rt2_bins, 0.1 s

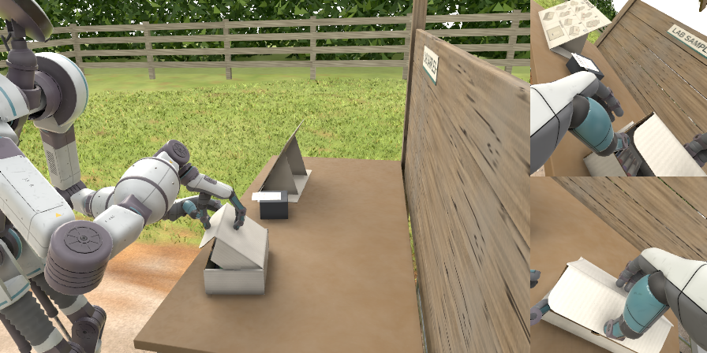R 601 -10 166, 7 -1 -100, 100 -2 7, 70, tips 21 12 153, 30 103 155, 6 103 154. L 564 127 121, 83 -50 -22, -52 -85 -3, 35, tips 22 -30 153, 30 -86 154, 6 -85 154. Base. Camera 798 -1220 758, -5 94 -34, 100 4 -3

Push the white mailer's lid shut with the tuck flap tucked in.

0 129 128 126 128 125 128 106 128 128 128 128 128 128 128 128 128 132 134 131 133 135 117 157 128 128 128 128 128 128 128 128 128 128 128 128
